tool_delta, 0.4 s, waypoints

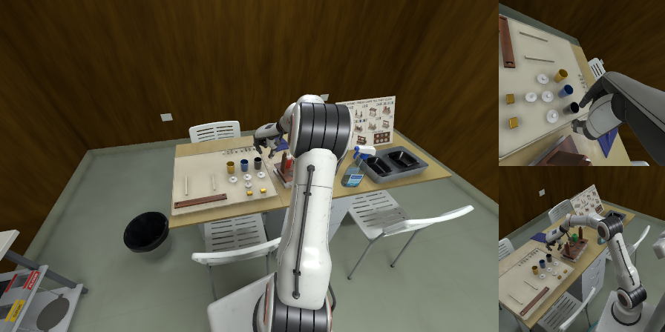R 81 635 762, 8 99 11, -81 0 59, 20, tips 21 38 176, 21 96 178, 9 61 105, -14 57 93, -31 56 84. Base. Head -24 43. Camera 794, 0 69 72, 100 0 0

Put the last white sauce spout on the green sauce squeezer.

R636521563499487495499t500500500i500499500m500501500l501500500 B500500500 E500500
